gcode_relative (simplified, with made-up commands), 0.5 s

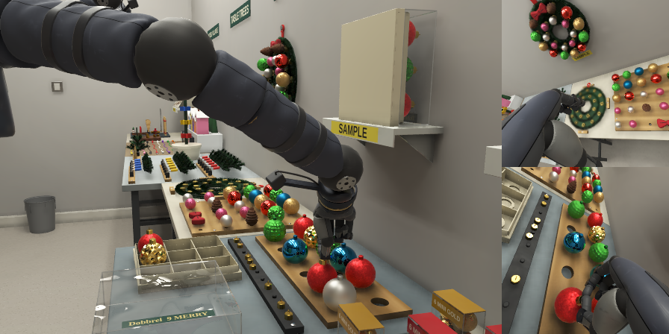R 521 -495 61, 1 0 -100, 77 64 0, 0, tips 17 39 104, 20 50 105, 7 44 67, -10 41 60, -22 41 54. L 555 173 428, 0 0 -100, -100 0 0, 96, tips 15 12 123, 21 -106 124, 4 -106 125, -13 -107 122, -28 -104 102. Base. Camera -111 -965 377, 68 72 -18, 73 -69 0

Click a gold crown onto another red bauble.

T1 G91 G1 X0.0 Y-0.4 Z19.8 A0.0 B0.0 C0.0 S14.8
T1 M100 (thumb) -0.2 -14.7 1.6
T1 M100 (index) -2.0 16.5 1.0
T1 M100 (middle) -1.0 -0.4 5.5
T1 M100 (ring) 0.5 -0.4 3.8
T1 M100 (little) -0.1 -1.6 3.6
